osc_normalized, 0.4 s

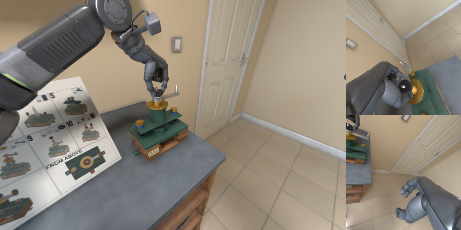R 403 -322 303, 0 0 -100, 100 1 0, 36, tips 15 21 124, 23 72 125, 6 72 126, -10 40 66, -21 39 60. L 612 49 220, 0 0 -100, -79 62 0, 18, tips 20 -24 124, 17 -69 125, 6 -45 63, -10 -43 56, -22 -42 51. Base. Head 0 17. Camera 216 -2 367, 86 0 -52, 0 -100 0

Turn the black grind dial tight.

[-0.003, -0.002, 0.001, 0.000, 0.000, 0.000, 0.26, 0.000, 0.000, 0.000, 0.000, 0.000, 0.000, 0.000, 0.000, 0.000, 0.000, 0.000, 0.000, 0.000, 0.000, 0.000, -0.004, -0.001, 0.002, -0.001, 0.001, -0.103, 0.94, 0.000, 0.000, 0.000, 0.000, 0.000, 0.000, 0.000, 0.000, 0.000, 0.000, 0.000, 0.000, 0.000, 0.000, 0.000, 0.000, 0.000, 0.000, 0.000, 0.000]
